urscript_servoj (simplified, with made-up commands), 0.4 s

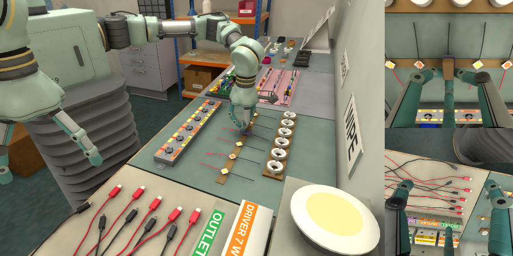R joints 100 34 -79 112 -122 128 125, 433 -132 224, 0 0 -100, 0 100 0, 142, tips 0 -82 147, 71 41 147, -71 41 147. L joints 84 63 -92 99 -125 101 -35, 475 390 42, 0 0 -100, 76 -65 0, 10, tips 0 16 146, 14 -10 146, -5 -2 142. Torso joints 309. Base. Camera 837 -156 470, -62 55 -56, 69 72 -6
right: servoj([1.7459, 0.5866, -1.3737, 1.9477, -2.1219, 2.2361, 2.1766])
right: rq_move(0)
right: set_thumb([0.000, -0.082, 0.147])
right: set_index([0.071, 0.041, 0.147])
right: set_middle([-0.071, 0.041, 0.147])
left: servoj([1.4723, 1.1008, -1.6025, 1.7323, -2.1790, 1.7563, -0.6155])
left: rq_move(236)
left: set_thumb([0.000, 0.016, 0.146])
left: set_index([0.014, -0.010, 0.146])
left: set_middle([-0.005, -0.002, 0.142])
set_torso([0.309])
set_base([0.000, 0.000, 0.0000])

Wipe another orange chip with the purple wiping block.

right: servoj([1.7462, 0.5868, -1.3731, 1.9491, -2.1216, 2.2365, 2.1776])
left: servoj([1.4665, 1.1239, -1.6000, 1.7919, -2.1872, 1.7573, -0.5803])
left: rq_move(255)
left: set_thumb([0.002, -0.001, 0.137])
left: set_index([-0.002, 0.011, 0.133])
left: set_middle([-0.002, -0.001, 0.140])
